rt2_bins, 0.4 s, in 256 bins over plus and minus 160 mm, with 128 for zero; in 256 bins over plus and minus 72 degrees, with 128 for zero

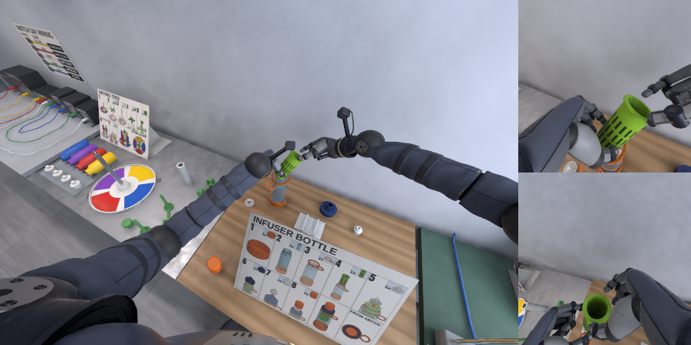R 650 -36 278, -12 81 -57, 93 -10 -35, 38, tips 15 11 125, 15 83 126, 6 44 74, -10 40 65, -21 39 59. L 623 34 212, 24 -48 -84, -89 -46 1, 25, tips 15 -17 124, 15 -72 125, 6 -43 69, -10 -41 61, -22 -40 56. Base. Camera 127 15 752, 65 13 -75, 20 -98 0

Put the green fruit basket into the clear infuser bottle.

0 127 137 121 127 129 128 131 128 128 128 128 128 128 128 128 128 128 128 128 128 128 127 128 128 128 128 128 128 227 128 128 128 128 128 128 128 128 128 128 128 128 128 128 128 128 128 128
